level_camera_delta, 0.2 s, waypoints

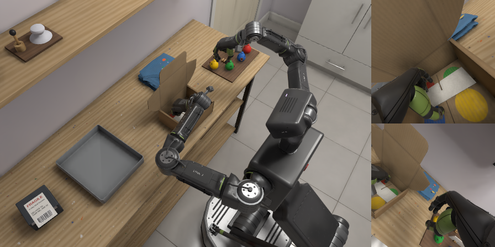R 200 996 1060, -1 100 0, -87 -1 49, 24, tips 15 27 124, 23 66 126, 6 66 125, -10 40 66, -22 39 59. L 18 1193 887, -1 100 0, 81 1 -59, 46, tips 15 -4 123, 15 -86 121, 6 -44 74, -10 -40 66, -22 -39 59. Base. Camera 2015, 2 82 57, 100 -3 0

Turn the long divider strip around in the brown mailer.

R500500500500500500501t500500500i500500500m500500500r500500500l500500500 L498503500500501500495t500495493i500502495m500500499r500500499l500500500 B500500500
